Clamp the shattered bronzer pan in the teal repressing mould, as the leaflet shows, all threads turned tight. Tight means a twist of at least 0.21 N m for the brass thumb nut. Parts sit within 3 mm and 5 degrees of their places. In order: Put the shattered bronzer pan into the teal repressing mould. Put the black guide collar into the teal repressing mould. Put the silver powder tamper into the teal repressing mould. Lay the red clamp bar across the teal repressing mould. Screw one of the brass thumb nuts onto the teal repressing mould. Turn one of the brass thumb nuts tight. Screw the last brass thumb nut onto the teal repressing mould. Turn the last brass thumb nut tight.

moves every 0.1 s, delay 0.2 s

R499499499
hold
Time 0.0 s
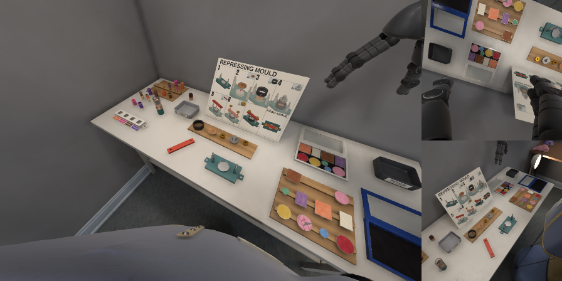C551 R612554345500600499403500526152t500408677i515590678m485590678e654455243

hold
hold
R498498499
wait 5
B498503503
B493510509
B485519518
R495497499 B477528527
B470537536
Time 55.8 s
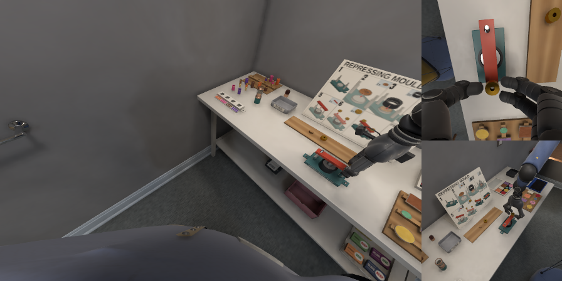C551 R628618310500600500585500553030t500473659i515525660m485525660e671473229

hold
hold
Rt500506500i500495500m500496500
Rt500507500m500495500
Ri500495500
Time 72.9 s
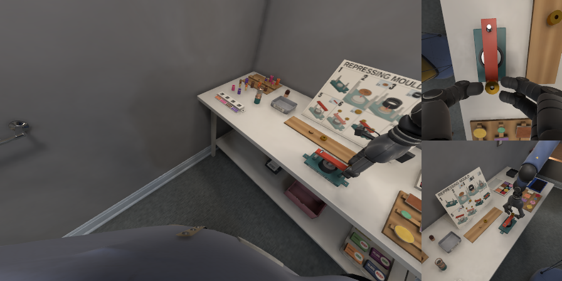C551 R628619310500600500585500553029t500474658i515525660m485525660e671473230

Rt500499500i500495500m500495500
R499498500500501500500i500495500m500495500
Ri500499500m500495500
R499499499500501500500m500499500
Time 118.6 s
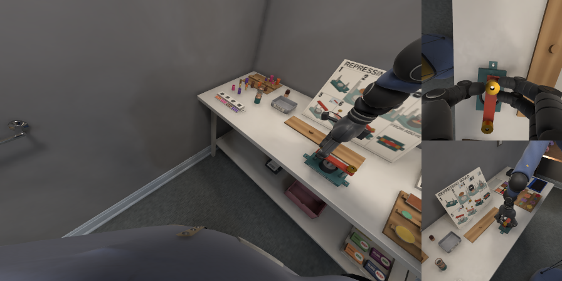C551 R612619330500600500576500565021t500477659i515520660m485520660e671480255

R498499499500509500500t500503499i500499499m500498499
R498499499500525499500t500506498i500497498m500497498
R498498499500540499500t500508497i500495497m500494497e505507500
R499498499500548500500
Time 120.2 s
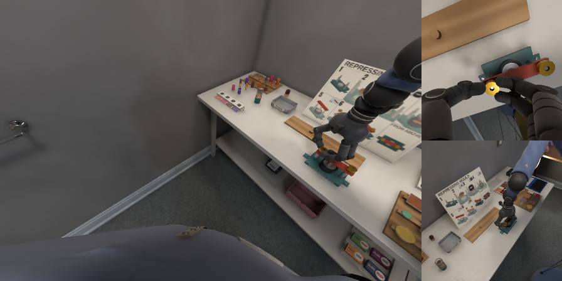C551 R612618331499600500514500401016t500478658i515516660m485516660e675486254

R500498499500550500500
R499498499500550500500e504507498
R499498499500550500500
R500498499500549500500e504508498
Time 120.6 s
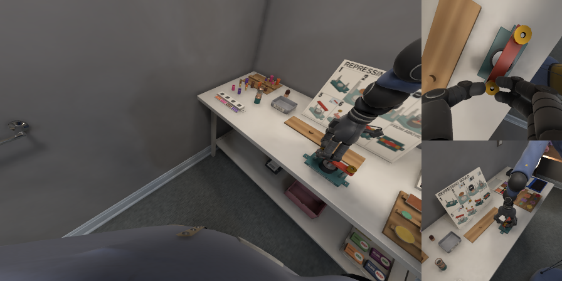C551 R612619331499600500446500416016t500478658i515516660m485516660e676487254

R500498499500549500500
R499498499500550500500
R499498498500550500500e504507499
R499498498500550500500
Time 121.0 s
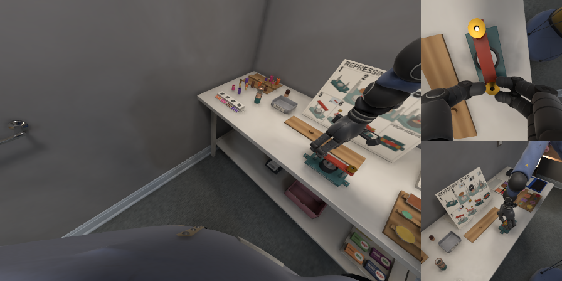C551 R612618331500600500404500472016t500478658i515516660m485517660e677489254

R499498499500549500500
R499498499501550500500e504507497
R499498499501550500500
R499498499501549501500
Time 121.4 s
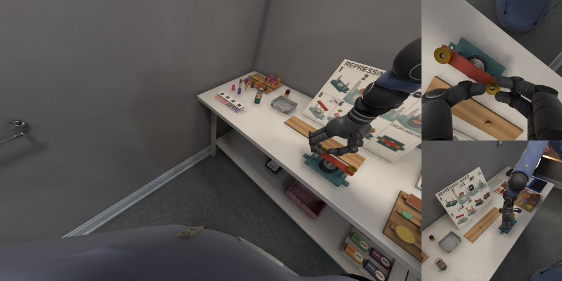C551 R612619331500600500410500543016t500478658i515517660m485517660e677490255

R499498499500549501500e505507497
R499498499500550501500
R499498499500550500500e504507499
R499498499500549500500
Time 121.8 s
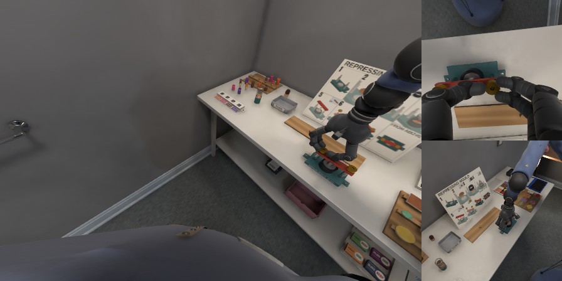C551 R612619330500600500468500595016t500478658i515517660m485517660e678492254

R499498499500539500500
R499498499501520500500
hold
R499498499500500500500
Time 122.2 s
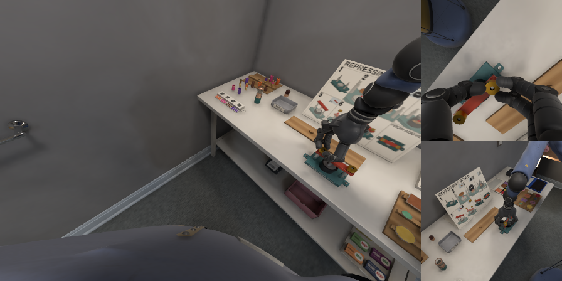C551 R612619330500600499525501597016t500478658i515517660m485517660e678493254

hold
hold
Rt500504498i500496498m500496498
Rt500501500i500499500m500499500
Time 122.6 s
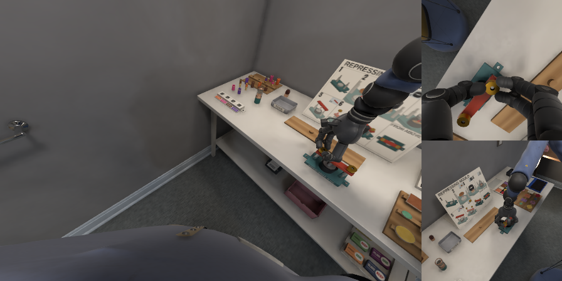C551 R612619330500600500530500595016t500478658i515517660m485517660e678492255

R499498499500496500500t500498500i500501500m500501500
R499498499500491500500t500497500i500503500m500503500
R499498499500475500500t500496500i500504500m500504500e503504497
R499498499500460500500t500495500i500507500m500508500
R499498499500452500500t500498500i500507499m500508499
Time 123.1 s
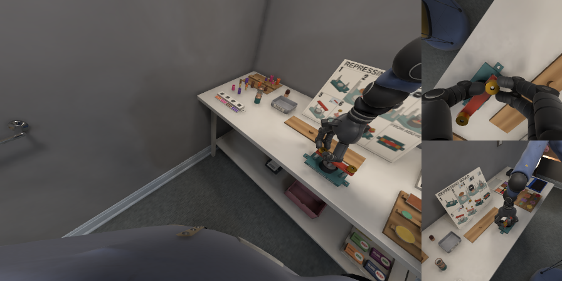C551 R612618330500600499525500597020t500476659i515519661m485518661e678492255

R499498500500450500500i500504499m500504499e501500498
R499498500500450500500
R500499500500451500500
R499498500500450499500i500499500e501499498
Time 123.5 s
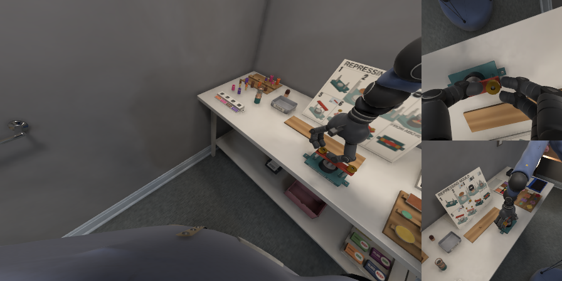C551 R612618330500600500462500593031t500473658i515526660m485526660e678492254

R499498500500450499500
R499499500500451500500
R499499500500451500500e501501498
R499498499500451500500
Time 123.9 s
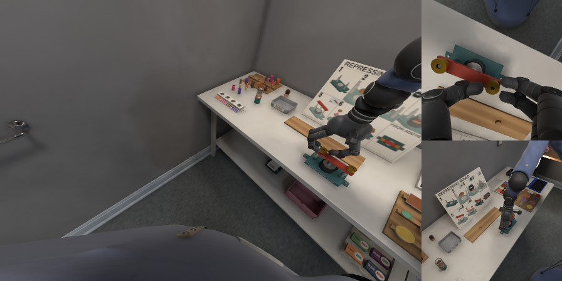C551 R612618331500600500411500545030t500473658i515525660m485526660e677490254

R499498500500450499500
R498498500500450499500e501499499
R498499500500451500500
R499499499500451500500
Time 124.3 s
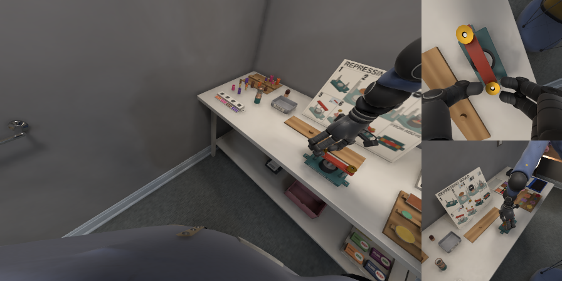C551 R612618331500600500403500475030t500473658i515525660m485526660e676488254

R499498500500450500500e499498499
R498498500500450499500
R498499500500451499500e500500500
R498499499500451500500
